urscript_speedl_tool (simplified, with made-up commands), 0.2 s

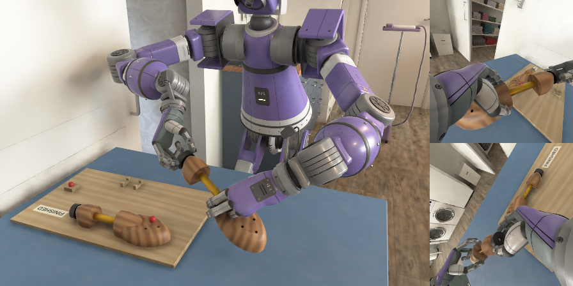R -79 365 736, 60 36 -71, -72 63 -30, 33, tips 15 20 124, 24 69 125, 6 68 125, -10 40 64. L 19 418 621, -41 69 59, 80 -3 59, 55, tips 14 -11 124, 24 -80 125, 6 -82 126, -10 -43 55. Base. Camera 559, 0 41 91, 100 1 0

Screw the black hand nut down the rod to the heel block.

right: speedl(in_tool([0.000, 0.003, 0.001, 0.00, 0.01, 1.35]), a=5)
right: rq_move(207)
right: set_thumb([0.000, 0.006, -0.003])
right: set_index([0.000, -0.008, 0.001])
right: set_middle([0.000, -0.005, 0.001])
right: set_ring([0.000, 0.000, -0.007])
left: speedl(in_tool([0.000, 0.000, 0.000, 0.00, 0.00, 0.00]), a=5)
left: rq_move(147)
left: set_thumb([0.000, 0.000, 0.000])
left: set_index([0.000, 0.000, 0.000])
left: set_middle([0.000, 0.000, 0.000])
left: set_ring([0.000, 0.000, 0.000])
set_base([0.000, 0.000, 0.00])
